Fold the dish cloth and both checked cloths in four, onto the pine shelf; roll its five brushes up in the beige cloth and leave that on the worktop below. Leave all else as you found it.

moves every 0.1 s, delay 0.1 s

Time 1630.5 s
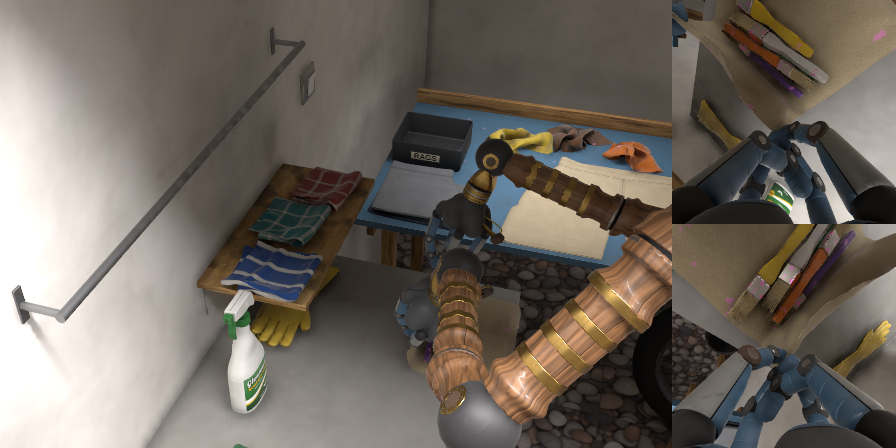C536 R559804625463592486409468528000t500494676i475500613m500511678r515500652e676754588 L540800563480590539588534467000t500505675i475500613m499488679r515500652e547717434

R510496497501500502500 L510496496e503502496
R510498497500500503500 L510498496501499502500e504503496
R510500497500501504500 L510500497501499502500
R510501496501501503500 L511502497501499502500
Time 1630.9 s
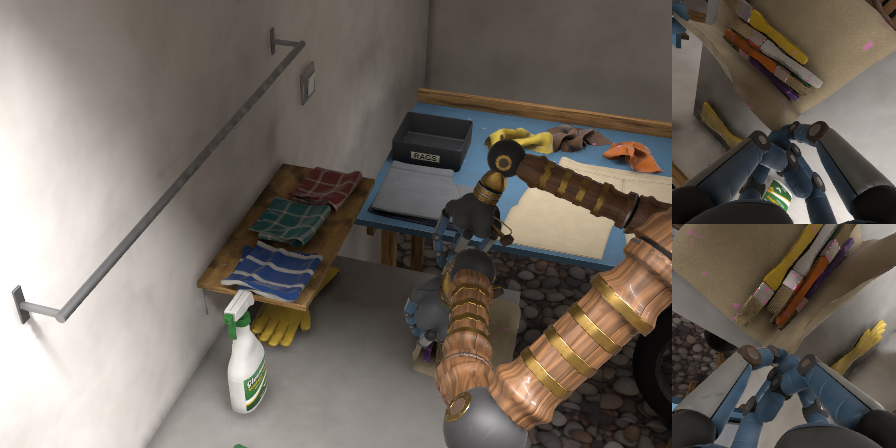C536 R562803624461591488411465528000t500494676i475500613m500511678r515500652e684753589 L544798562479589540588535468000t500505675i475500613m499488679r515500652e549718432

R510502496501500503500 L511502497501499502500
R510502497500500503500 L510503496501499503500
R511502496500501503500 L510503496
R510503496501501504500 L510503497501500502500
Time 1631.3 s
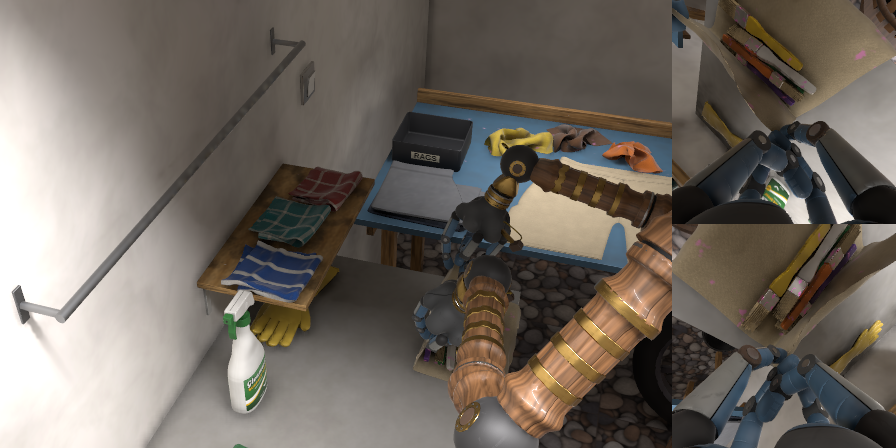C536 R566804623456589489413461529000t500494676i475500613m500511678r515500652e693751590 L548800561475588541587539469000t500505675i475500613m499488679r515500652e552721430

R509503497 L510504497501499502500
R509503497500500503500 L509503497501499502500
R508503497500501503500 L508503497501500502500
R507503497500501503500 L507504497501499502500
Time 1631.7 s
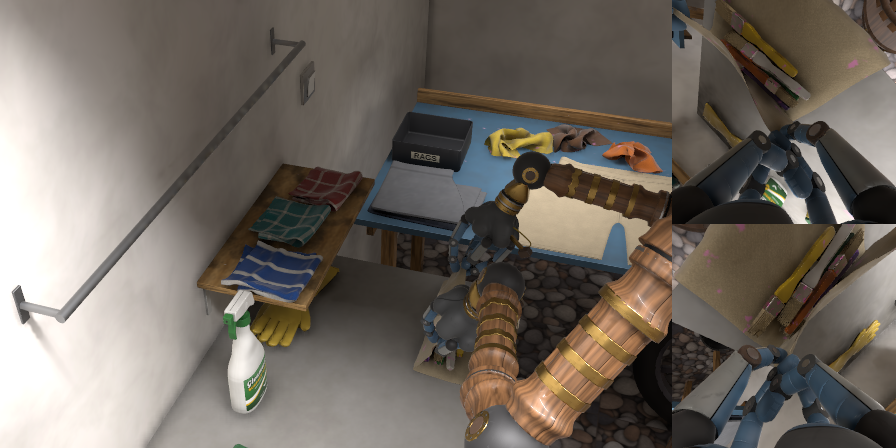C536 R570806622452587491415456529000t500494676i475500613m500511678r515500652e701749590 L552801560472586542586542471000t500505675i475500613m499488679r515500652e556723429

R506503497501500503500 L507504497501499502500
R506503498501500502500 L506504498501500502500
R506503498500501502500 L507505498501500502500
R506504498500501503500 L506505498501499502500
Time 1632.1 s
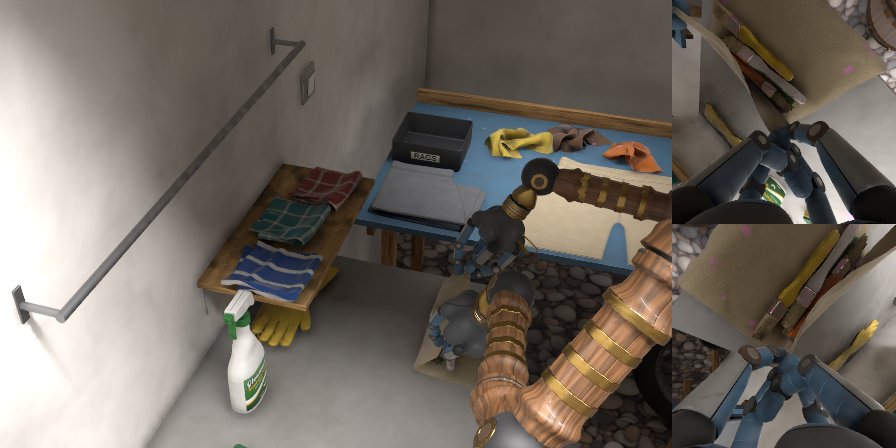C536 R572807621449586492417453530000t500494676i475500613m500511678r515500652e706747590 L554803559469585543585545472000t500505675i475500613m499488678r515500652e558725428

R506504498 L505504498
R505503499501500502500 L505504498501500501500
R504503499501500502500 L505504498501500502500
R504504498500501502500 L505504498
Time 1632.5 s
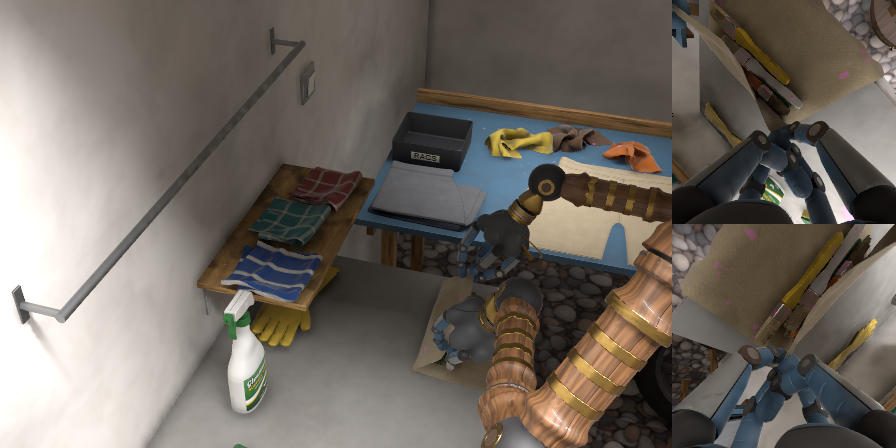C536 R574809620446584493419450530000t500494676i475500613m500511678r515500652e710745590 L556806558467584544584547473000t500505675i475500613m499488678r515500652e561727427

R503503498 L504504498500499501500
R503503499500500501500 L504504498501499501500
R503502499501500502500 L503503499
R503501499 L502501499
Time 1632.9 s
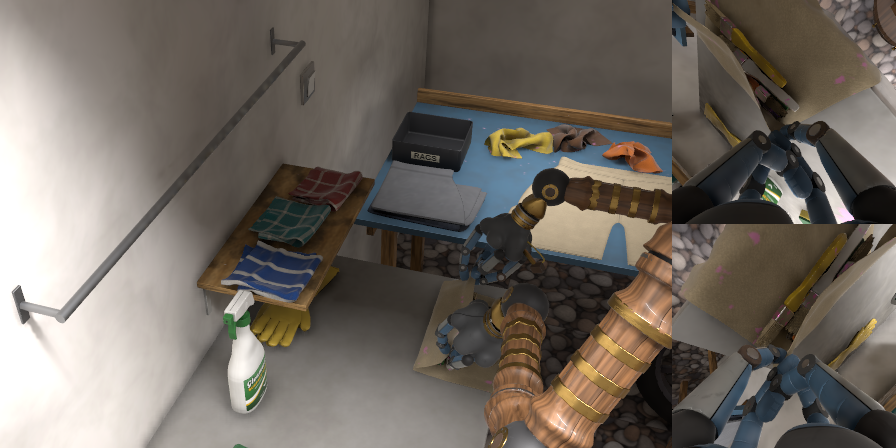C536 R575811620444583493420448530000t500494676i475500613m500511678r515500652e712745589 L558808558465583544583549474000t500505675i475500613m499488678r515500652e563728426

R502500499500500500500
hold
hold
hold
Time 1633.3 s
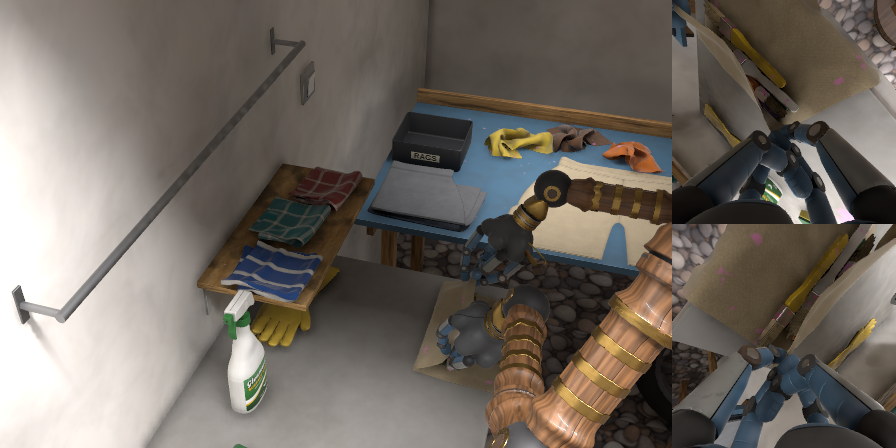C536 R576811620444582494420448530000t500494676i475500613m500511678r515500652e713744589 L558808557465583544583549474000t500505675i475500613m499488678r515500652e563729426

hold
hold
R502500499 L502501499
R502501499500500501500 L502503499
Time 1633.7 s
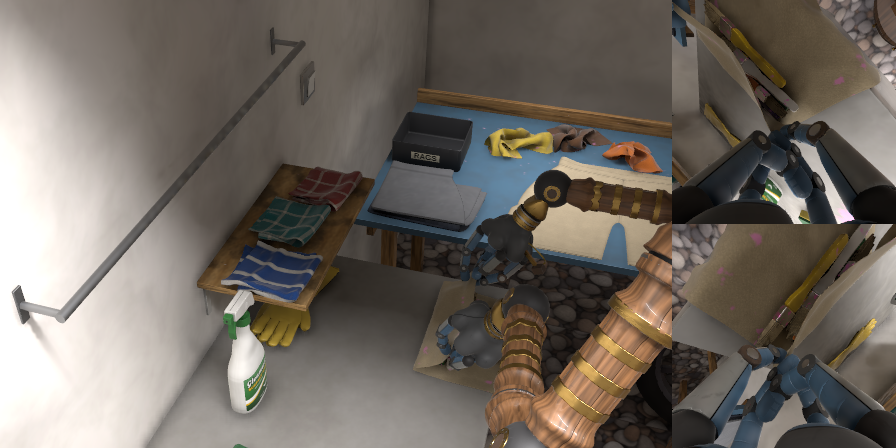C536 R576811620444582493420448530000t500494676i475500613m500511678r515500652e713744589 L558808557465583544583549474000t500505675i475500613m499488678r515500652e563728426

R503502499 L503504499
R503502499500500501500 L503504499
R503502499500501502500 L503504498
R503502498501501502500 L503504498
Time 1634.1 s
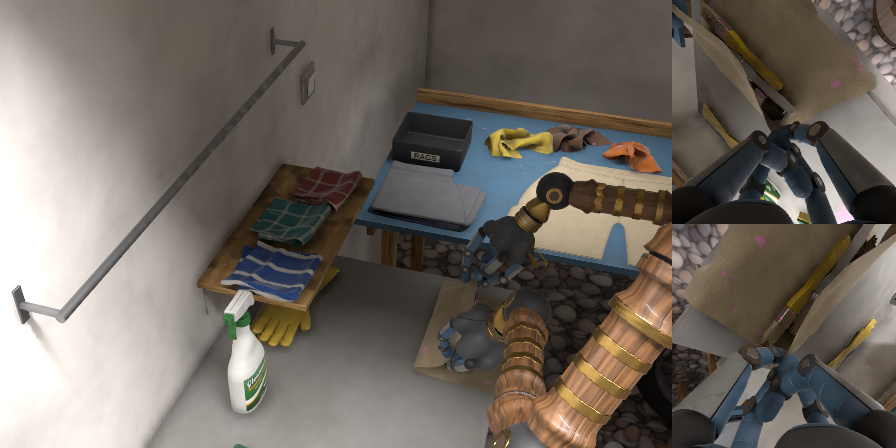C536 R576812620442582494421447531000t500494676i475500613m500511678r515500652e714743589 L559810557465583544583549474000t500505675i475500613m499488678r515500652e564729426

R503503498 L503505499
R503503499500500502500 L503505499
R503503500500500502500e504497503 L503505499
R503502500e504497503 L503505499
